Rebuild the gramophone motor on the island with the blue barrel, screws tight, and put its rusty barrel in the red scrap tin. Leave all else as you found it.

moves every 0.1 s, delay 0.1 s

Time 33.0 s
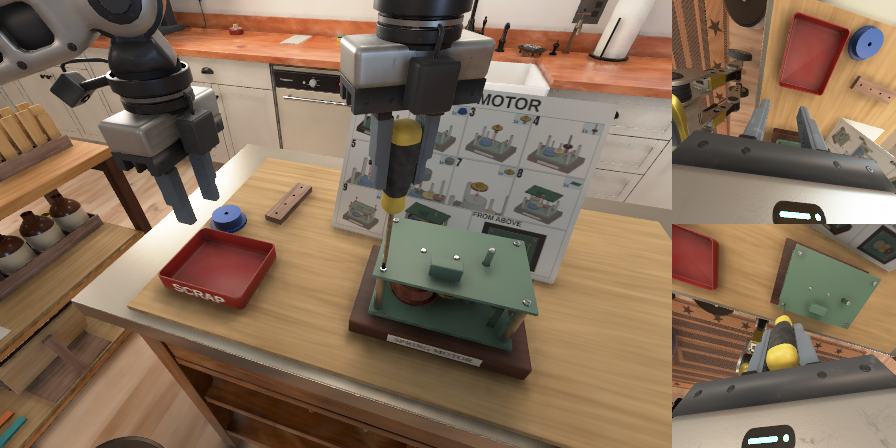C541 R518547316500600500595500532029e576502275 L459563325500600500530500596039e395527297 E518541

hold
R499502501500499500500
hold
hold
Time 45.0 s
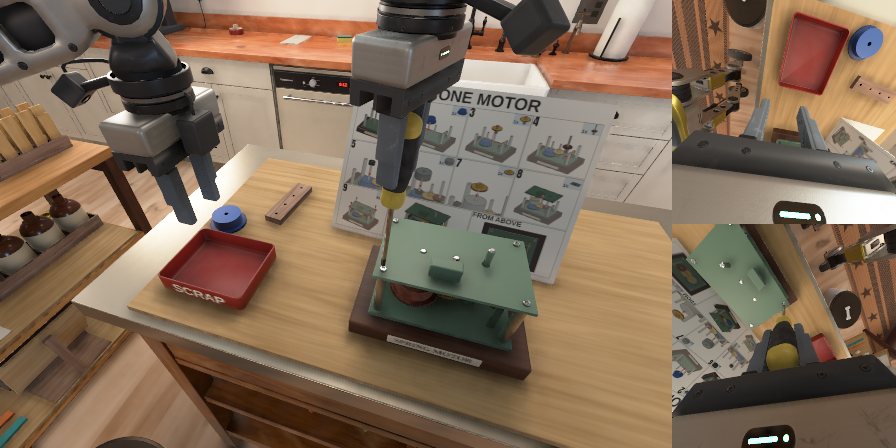C541 R517546317500600500422500437029e572490269 L459563325500600500530500596039e395527297 E518541

R500499500500560500500e491485490
R500499499500560500500
R500500500500560499500
R500500500500560500500
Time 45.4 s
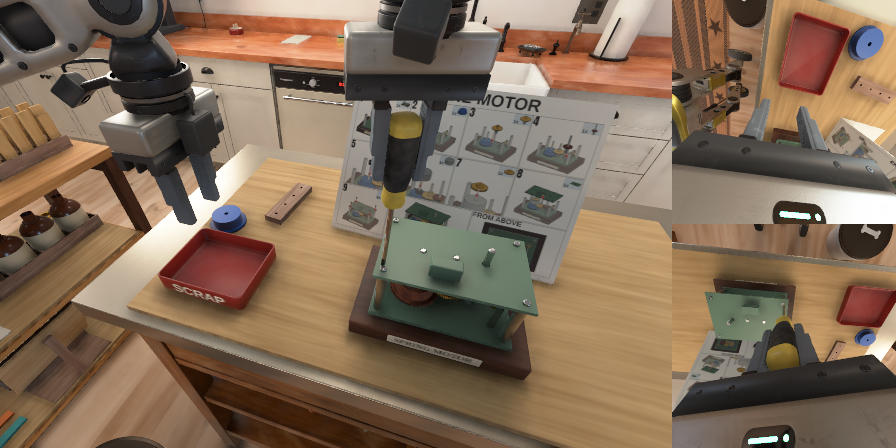C541 R518546316500600500402500521029e568484265 L459563325500600500530500596039e395527297 E518541

R500500500500560500500
R501499500500560500500e484486489
R500499500500560500500
R500500500500556500500
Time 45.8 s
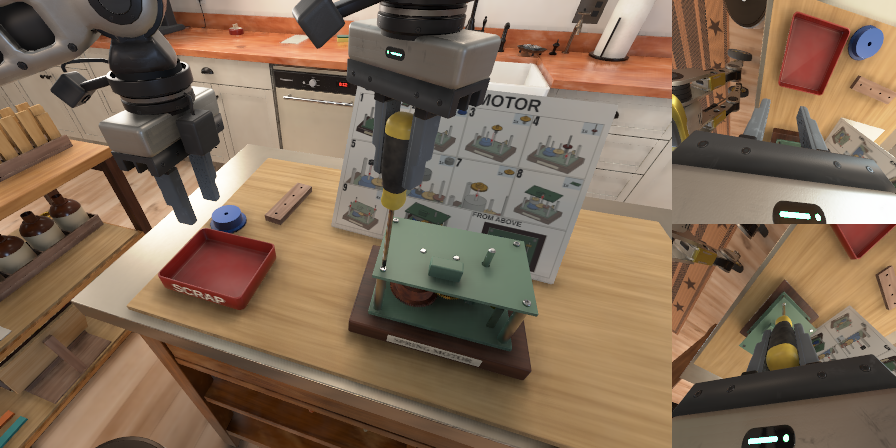C541 R518546317500600500455500590029e562478261 L459563325500600500530500596039e395527297 E518541

R500504500500535500500
R500507500500509500500
R500506500500477500500
R500503500500452500500
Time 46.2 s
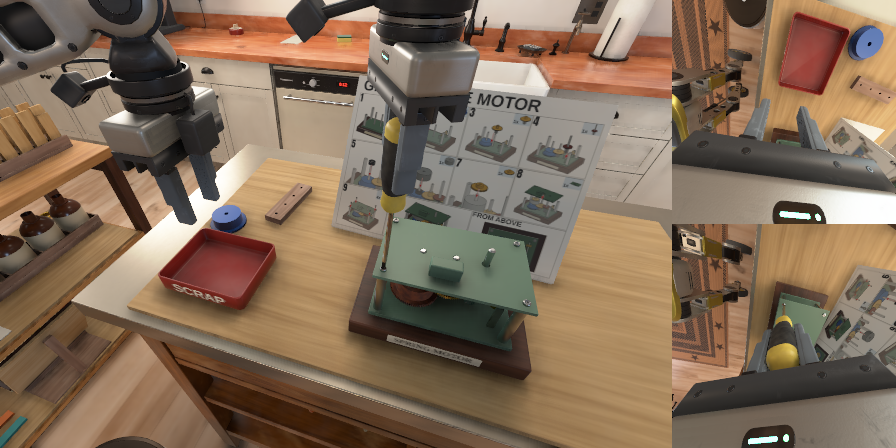C541 R518547317500600500471500596029e561478260 L459563325500600500530500596039e395527297 E518541

R500503500500442500500
R500503500499439500500e515512510
R500503500499439500500
R501503500500439500500
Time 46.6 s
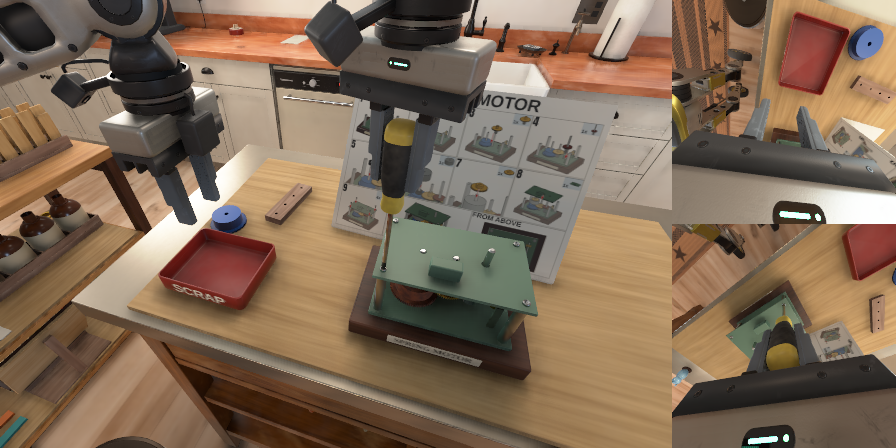C541 R517547316501600500408501540029e566483265 L459563325500600500530500596039e395527297 E518541

R501503500500439501500
R501503501499438501500
R500503501499438500500e509514508
R500503500500439500500
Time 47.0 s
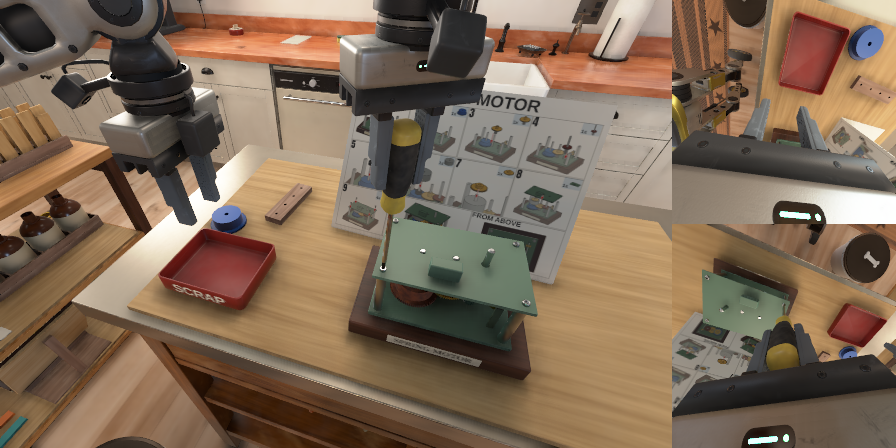C541 R517547316500600500418500443029e571489269 L459563325500600500530500596039e395527297 E518541

R500503500500439500500
R501503501500439500500
R501503501499439501500
R501503501500439501500e506513507
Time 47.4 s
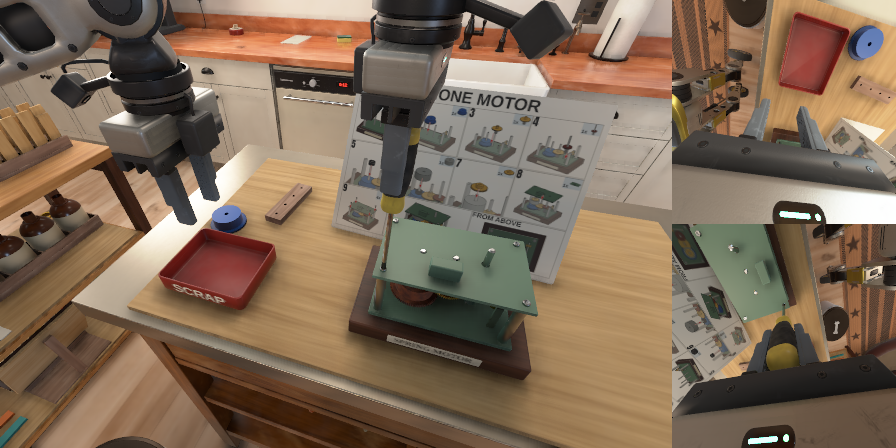C541 R518547316500600500481500402029e574495272 L459563325500600500530500596039e395527297 E518541

R500503500500438500500
R500503500500438500500
R500503501500439500500
R500503501499439500500
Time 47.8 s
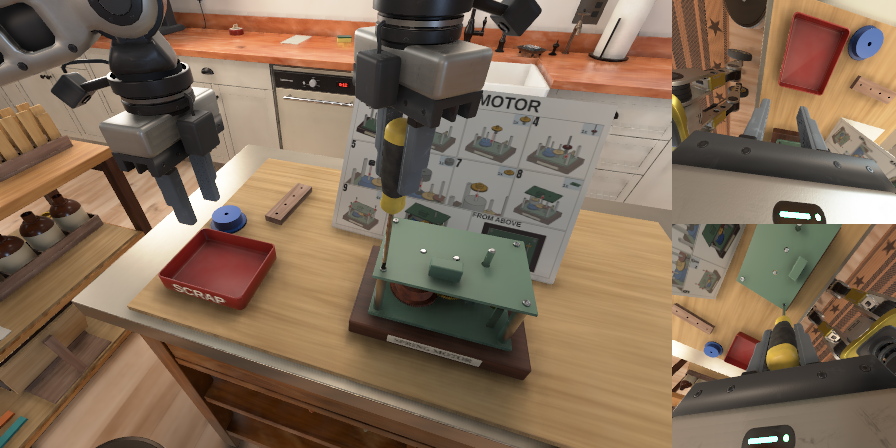C541 R518547316501600500565500424029e576500275 L459563325500600500530500596039e395527297 E518541

R500503501499439500500e502512505
R500503500500439501500
R500503500500439501500
R500503501500442500500
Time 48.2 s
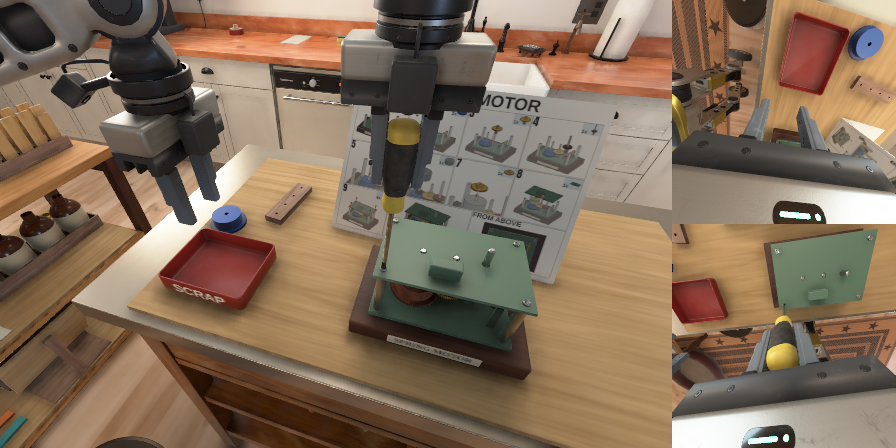C541 R518547316500600500599500513029e576505277 L459563325500600500530500596039e395527297 E518541

R500503501499463500500
hold
R500503500500497500500
hold
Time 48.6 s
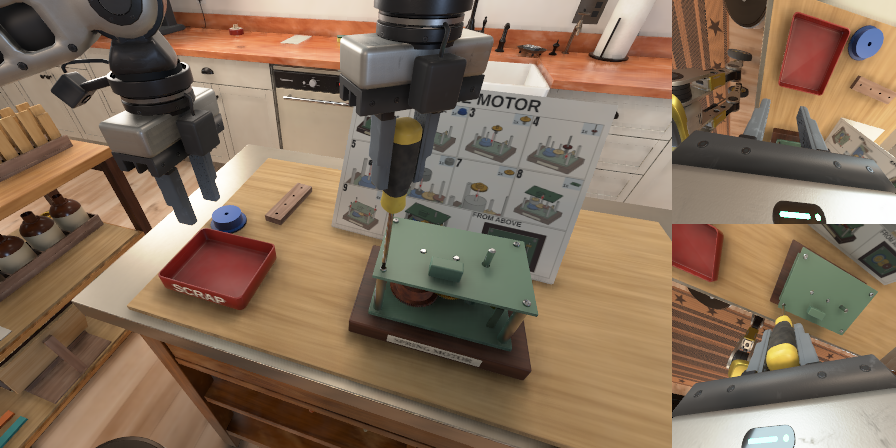C541 R518547316500600500594500534029e576506277 L459563325500600500530500596039e395527297 E518541

R500502500
R500498501
R500494500500504501500
R500494500500525501500e500491496
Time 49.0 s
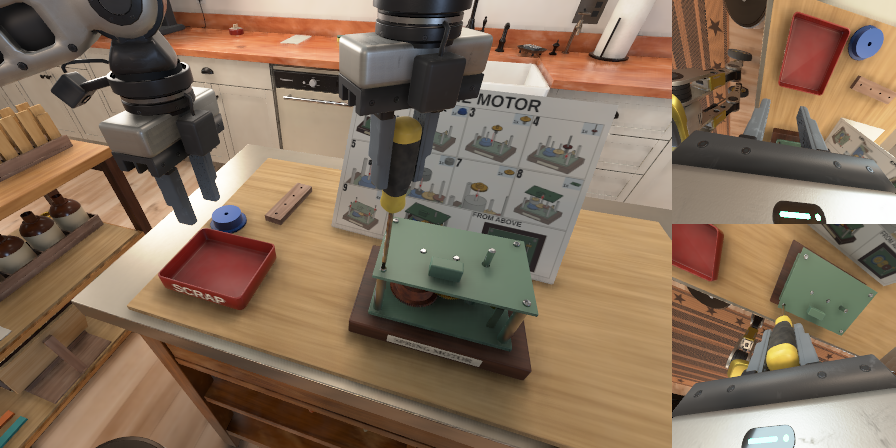C541 R517546316500600500595500533029e576506277 L459563325500600500530500596039e395527297 E518541

R501497500500547500500e499488495
R500499500500558500500
R500500500500560500500
R500500500500560500500
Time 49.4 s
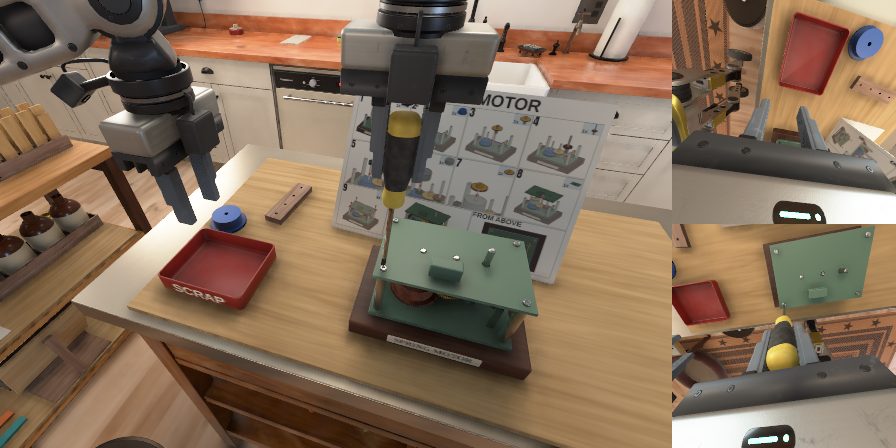C541 R518545316500600500590500457029e576501275 L459563325500600500530500596039e395527297 E518541

R500500500500560500500e498488494
R500500500500560500500
R500500500500560500500
R500500500500560500500
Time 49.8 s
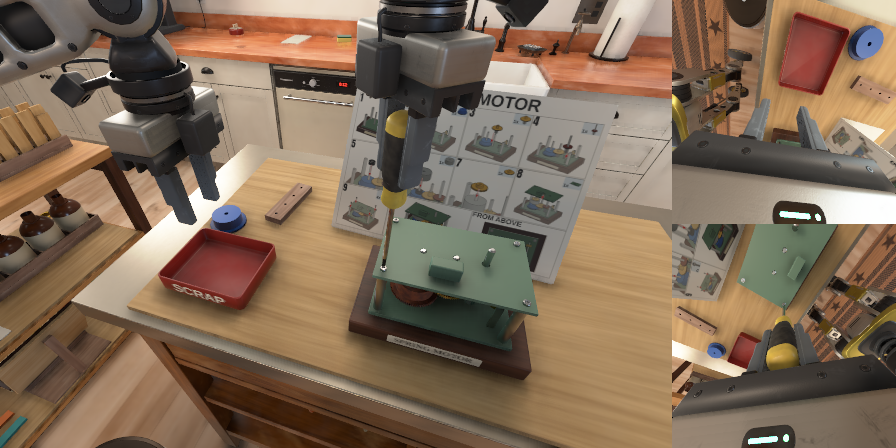C541 R518546316500600500512500401029e575497273 L459563325500600500530500596039e395527297 E518541

R500499500500560500500e496485492
R500499500501560500500
R500499500501560500500
R500500500500560500500
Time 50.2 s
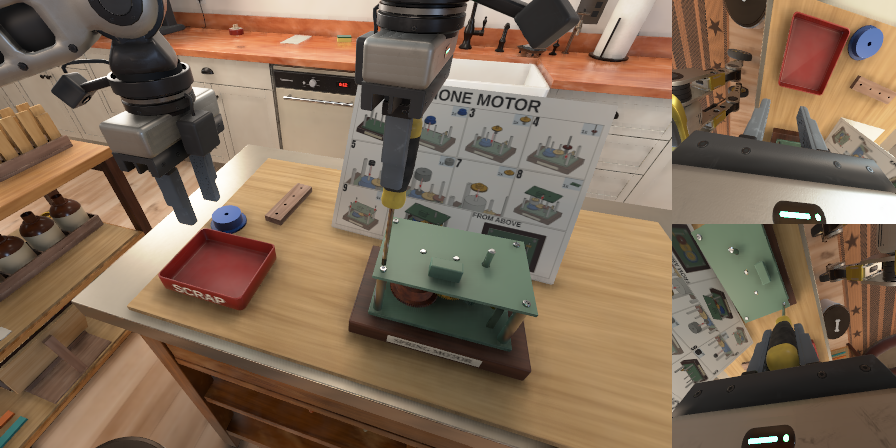C541 R518546316500600500438500421029e573491270 L459563325500600500530500596039e395527297 E518541

R500500500500560500500e492486491
R500500500500560500500
R500500500500560500500
R500500500500560500500
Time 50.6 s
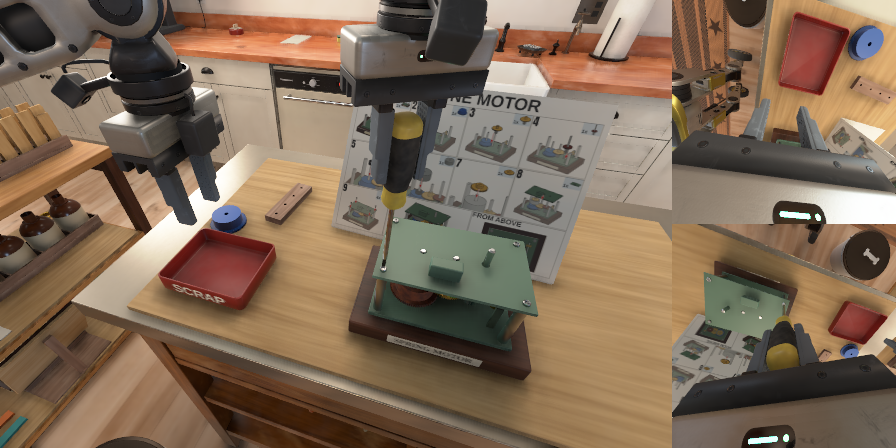C541 R518546316500600500400500499029e569485266 L459563325500600500530500596039e395527297 E518541

R500500500500560500500e487485489
R500499500500560500500
R500499500500560500500
R500500500500560500500
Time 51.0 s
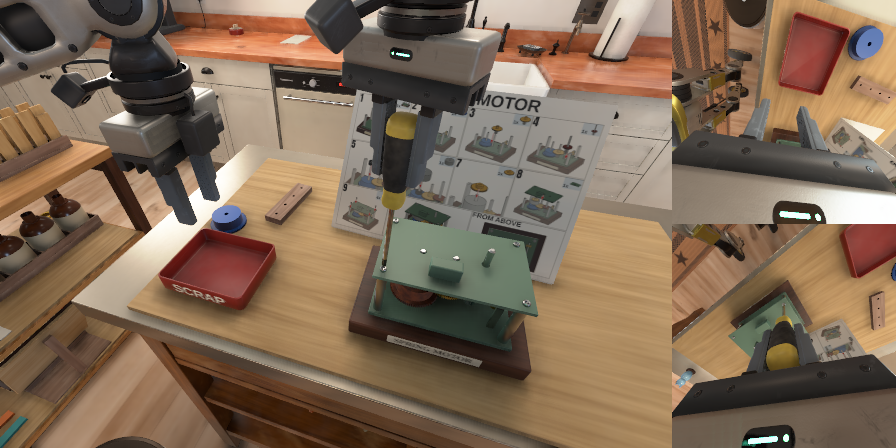C541 R518546317500600500437500577029e564480262 L459563325500600500530500596039e395527297 E518541

R500501500500556500500
R500504500500535500500
R500506500500509500500
R500505500500477500500
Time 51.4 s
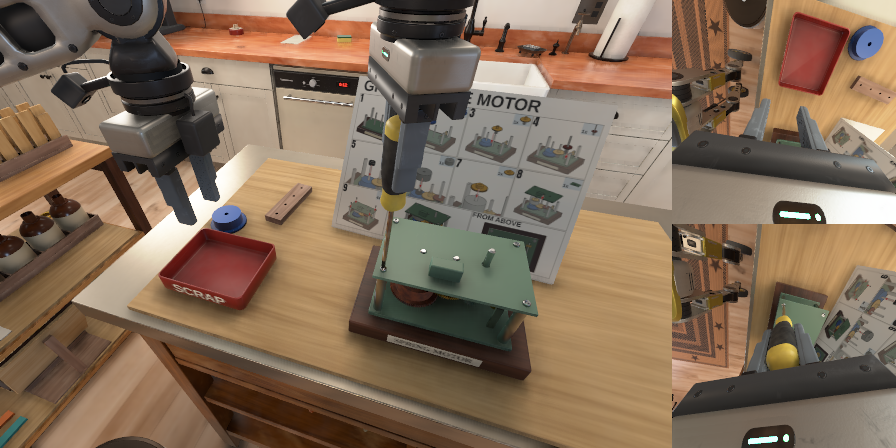C541 R518547317500600500479500598029e560477260 L459563325500600500530500596039e395527297 E518541

R500504500500452500500e512509508
R500503500500441500500e514511509
R500503500500439500500
R500503500500439500500
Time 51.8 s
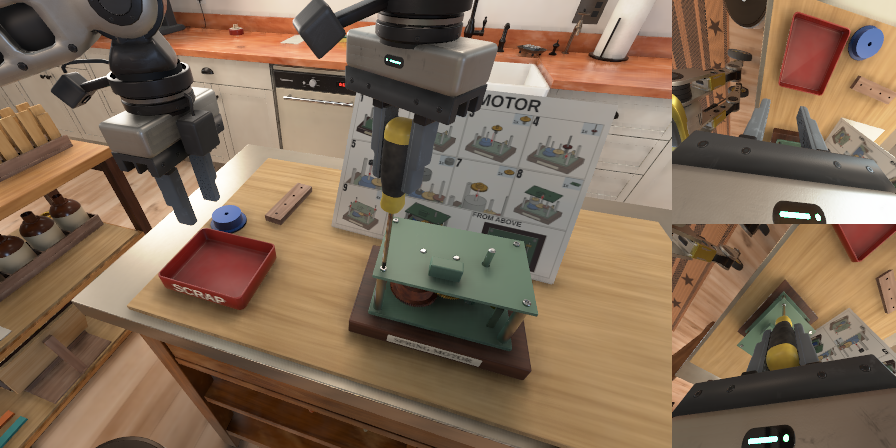C541 R517547316500600500419500559029e565481263 L459563325500600500530500596039e395527297 E518541

R501503501499439500500
R501503501499439500500
R501503500500439501500e512513509
R501503500500439501500
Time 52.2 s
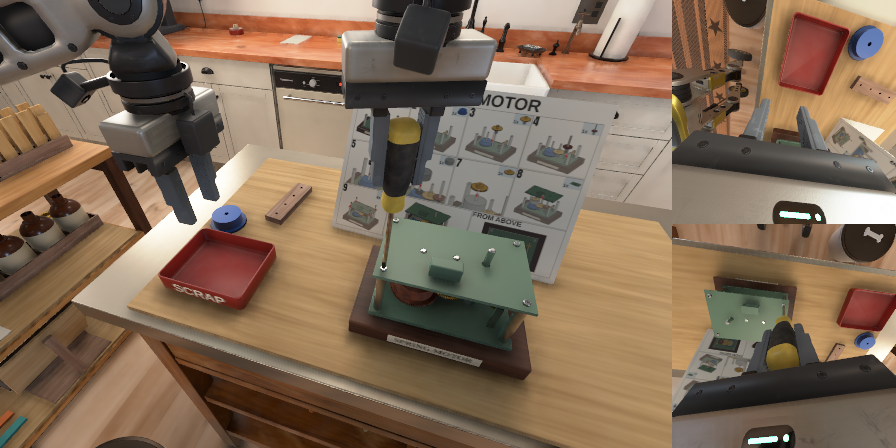C541 R518547316500600500403500474029e570487268 L459563325500600500530500596039e395527297 E518541

R500503500500439500500
R500503501500439500500
R500503501500439500500
R501503501500439500500e506514507
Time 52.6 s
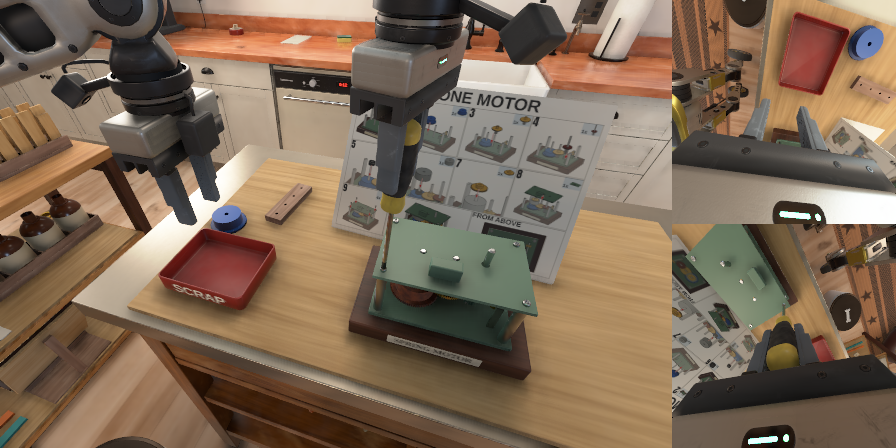C541 R517547316501600500460500408029e574494271 L459563325500600500530500596039e395527297 E518541

R500503501500438501500
R500503501500438500500
R500503501500439500500
R500503501500439500500e504511505
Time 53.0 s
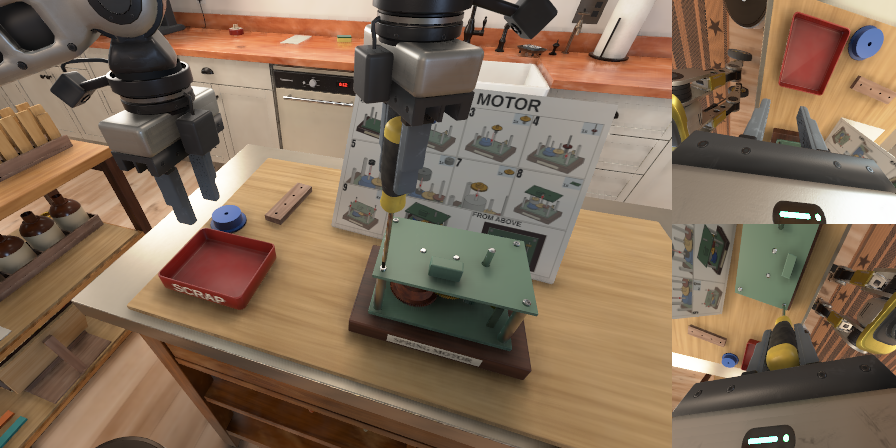C541 R517547316501600500547500412029e575499274 L459563325500600500530500596039e395527297 E518541

R500503501499439501500
R500503501499439501500
R500503500500439500500
R500503500500439500500
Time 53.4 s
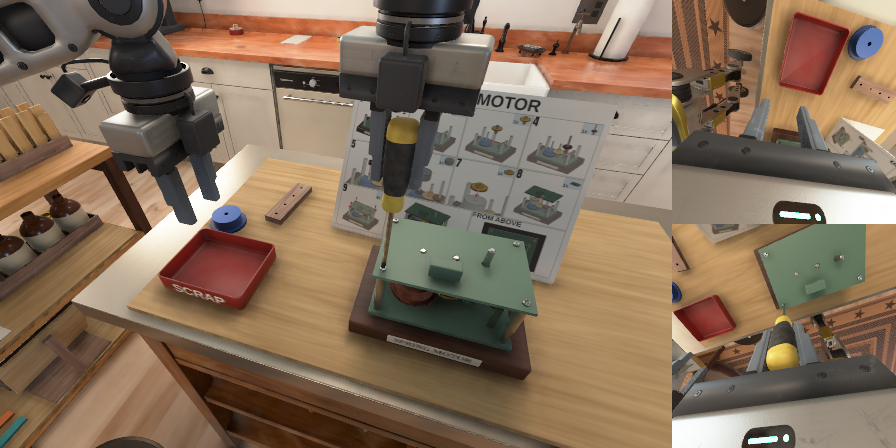C541 R518547316501600500600499492029e576503276 L459563325500600500530500596039e395527297 E518541

R500502501500443500500e502509503
R500498501499463501500
R500494501500490500500
R500494500500522500500
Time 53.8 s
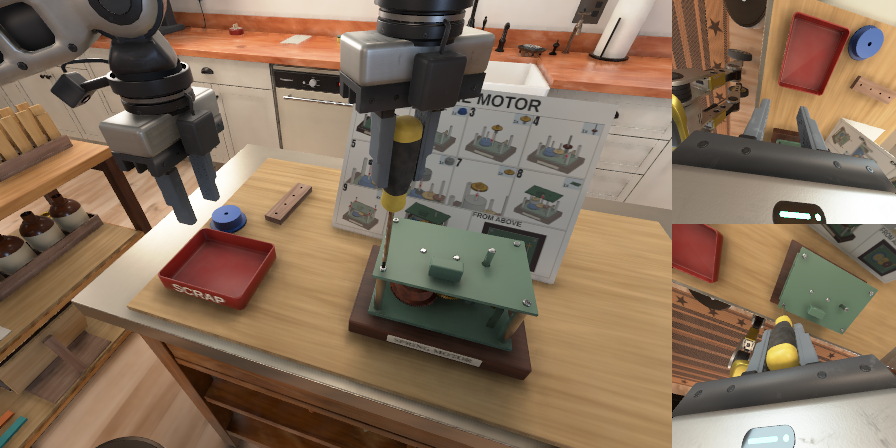C541 R517546316500600500595500532029e576505277 L459563325500600500530500596039e395527297 E518541

R500497499500547500500
R500499500500558500500
R500500500500560501500e500488494
R500500500500560501500
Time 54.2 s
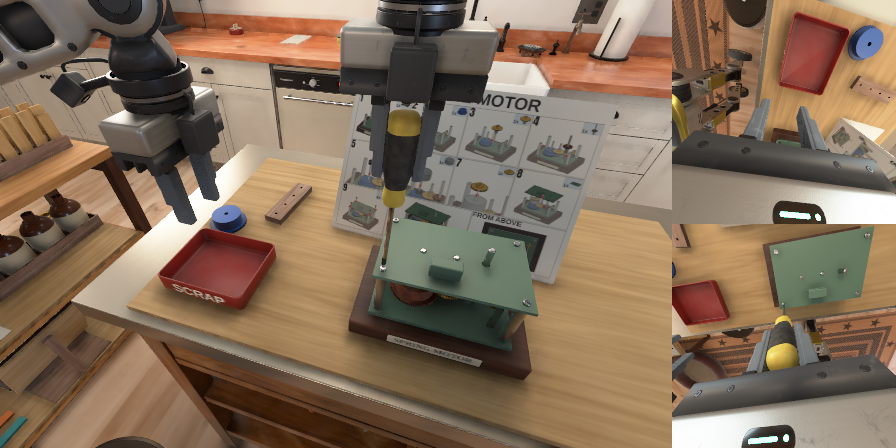C541 R517545316500600500590500457029e575501275 L459563325500600500530500596039e395527297 E518541

R500500500500560500500
R500500500500560500500
R500500500500560500500
R500499500500560500500e496485493
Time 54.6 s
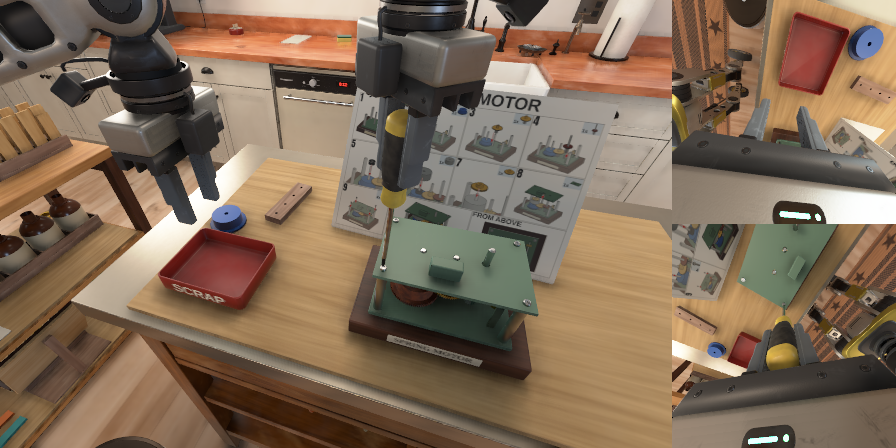C541 R518545316500600500523500403029e575497273 L459563325500600500530500596039e395527297 E518541

R500499500500560500500
R500500500500560500500
R500500500500560500500
R500500500500560500500e492485491
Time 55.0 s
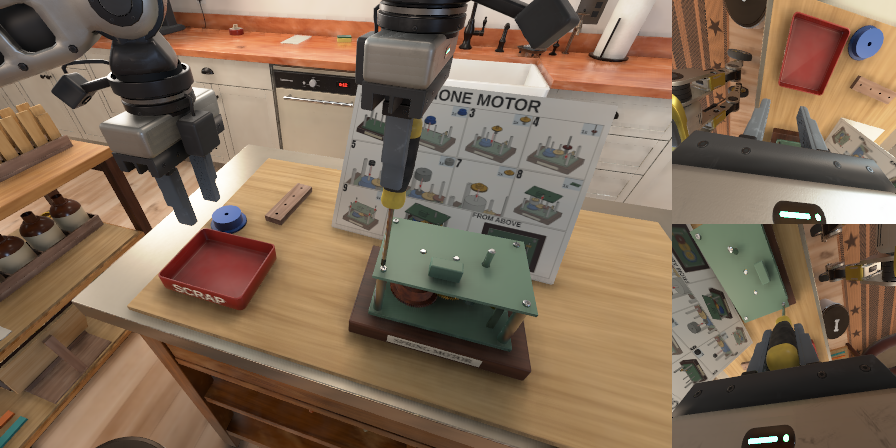C541 R518546316500600500438500421029e573491270 L459563325500600500530500596039e395527297 E518541

R500500500500560500500
R500499500500560500500
R500499500500560500500
R500500500500560499500
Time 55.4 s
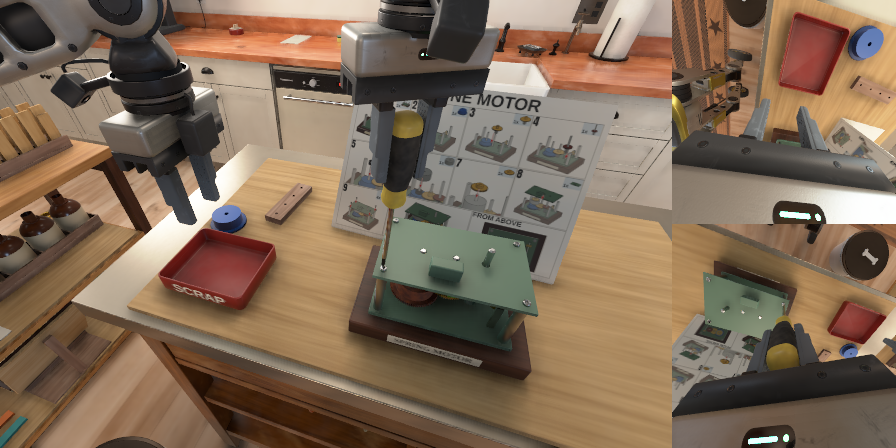C541 R518545316500600500401500510029e569485266 L459563325500600500530500596039e395527297 E518541

R500500500500560500500e487486490
R500500500500560500500
R500500500500560500500
R500500500500560500500
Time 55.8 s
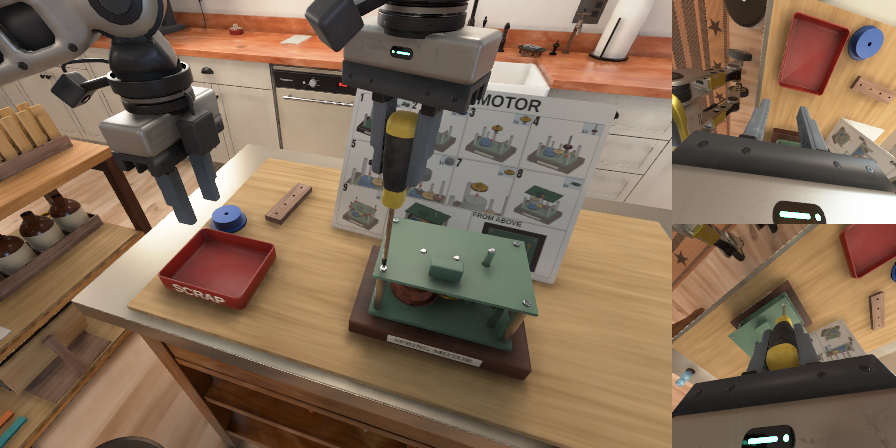C541 R518546316500600500437500577029e564480262 L459563325500600500530500596039e395527297 E518541

R500499500500556500500
R500499499500535500500
R500500500500513500500
hold
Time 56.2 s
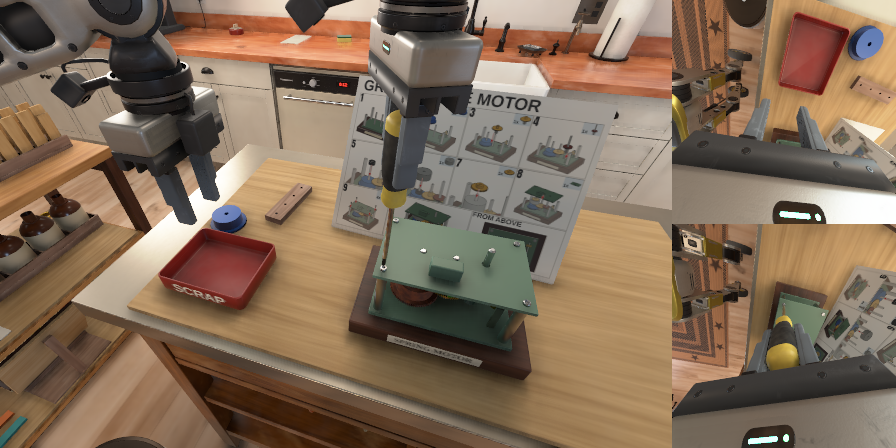C541 R518545316500600500486500599029e560477259 L459563325500600500530500596039e395527297 E518541

hold
R500503500e497499499
R500507500500496500500
R500506500500475500500
